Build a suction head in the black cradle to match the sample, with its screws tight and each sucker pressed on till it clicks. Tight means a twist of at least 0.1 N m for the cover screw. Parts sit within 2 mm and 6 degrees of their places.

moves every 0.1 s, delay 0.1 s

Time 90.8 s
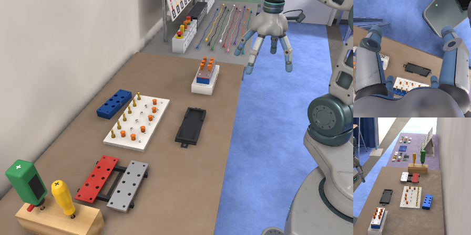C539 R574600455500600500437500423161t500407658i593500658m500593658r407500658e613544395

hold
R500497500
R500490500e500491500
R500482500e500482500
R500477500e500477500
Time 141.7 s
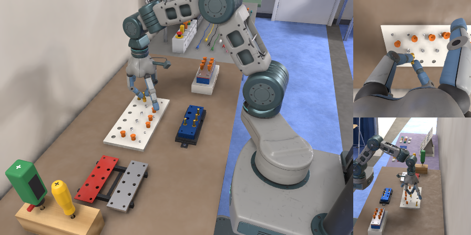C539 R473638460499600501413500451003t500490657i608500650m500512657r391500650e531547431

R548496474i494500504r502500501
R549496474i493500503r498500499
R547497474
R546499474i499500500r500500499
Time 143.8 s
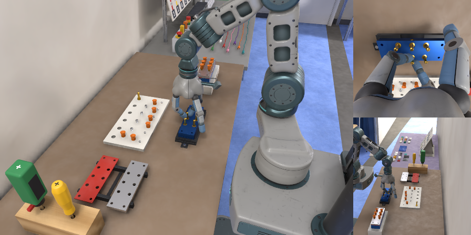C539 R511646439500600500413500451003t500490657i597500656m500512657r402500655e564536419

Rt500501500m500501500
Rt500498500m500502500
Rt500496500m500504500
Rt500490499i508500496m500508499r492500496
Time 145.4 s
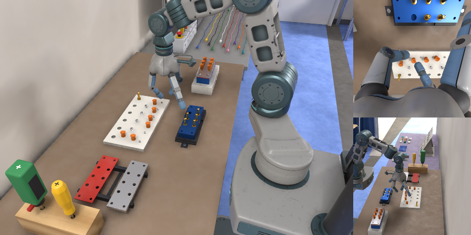C539 R487633459500600499413500451024t500479657i624500638m500521657r376500638e546541428

R455502537
R455506535
R457512534
R465519528
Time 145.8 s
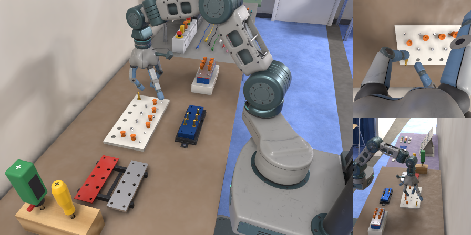C539 R469636473501600499413500451024t500479657i624500638m500521657r376500638e527552437

R477526519
R488526510
R495521504
R498515501
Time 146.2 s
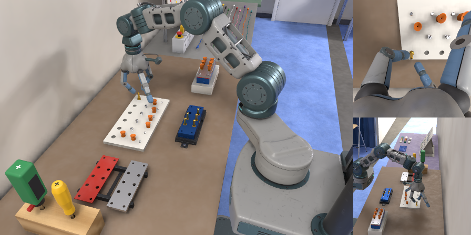C539 R462645479500600499413500451024t500479657i624500638m500521657r376500638e520558441

R500513500
R500509500
hold
R500501500
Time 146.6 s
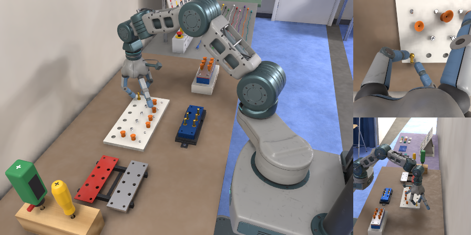C539 R462649479500600500413500451024t500479657i624500638m500521657r376500638e519560441

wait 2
Rt500505500m500495500
hold
Rt500505500m500495500
Rt500505500m500495500
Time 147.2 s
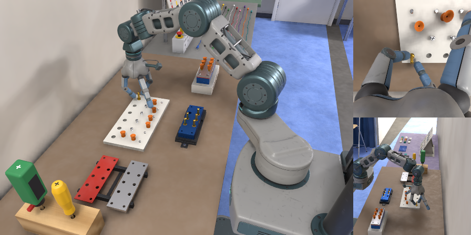C539 R462649479500600500413500451016t500483657i624500638m500518657r376500638e519560442

Rt500505500m500495500
Rt500505500m500495500
Rt500505500m500495500
Rt500501500m500497500
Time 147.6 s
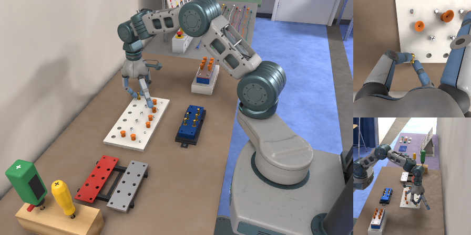C539 R462649479500600500413500451006t500488658i624500638m500513658r376500638e519560442

Rt500503498m500494497
Rt500507495i497500503m500488493r504500503
R500499500t500510493i493500506m500485490r507500506
R500490500t500510494i493500506m500486491
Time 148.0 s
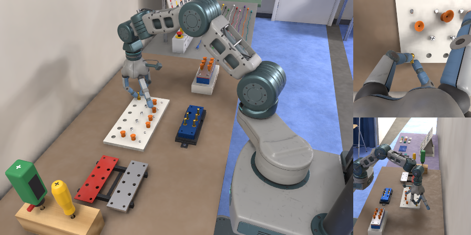C539 R462649479500600500413500451003t500489657i623500640m500511657r378500640e519560442

R502480499t500510495i493500506m500486492r507500505
R512474492i493500505r507500505
R525475484t500509496i493500505r507500505
R537481478i493500505m500485492r507500505e537475486
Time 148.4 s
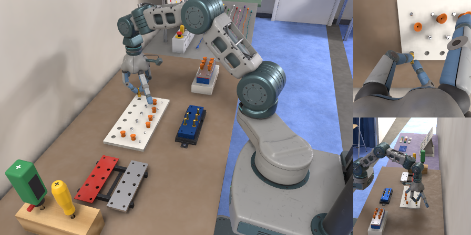C539 R464643478500600500413500451003t500490656i615500646m500511657r385500645e522556440

R543489474i493500505r507500505e542477485
R546494471i493500504r507500504
R547496470i497500502r507500504
R547497471r506500504
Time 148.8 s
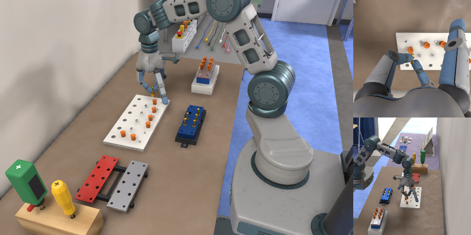C539 R483637466499600501413500451003t500489657i606500652m500511657r394500652e544543431

R547497471i498500501r507500503
R546498471i499500501r505500502
R544500472r501500500
R538505477i499500500r502500501
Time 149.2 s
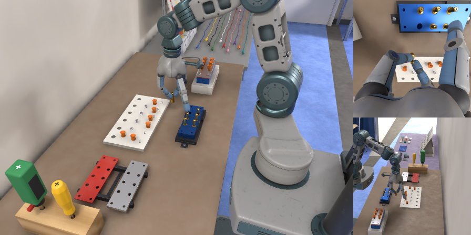C539 R503636454499600501413500451003t500489657i605500653m500511657r401500655e562537422

R530509482i503500498
R518511489
R508511495i499500500
R502511499
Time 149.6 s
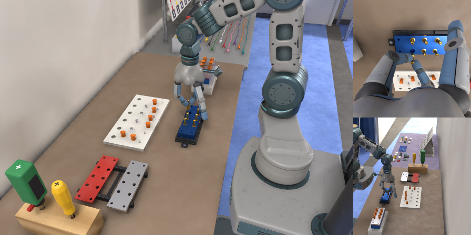C539 R513639447499600501413500451003t500489657i606500652m500511657r402500656e568535420

R500508500
R500504500i496500502
Ri495500502
hold
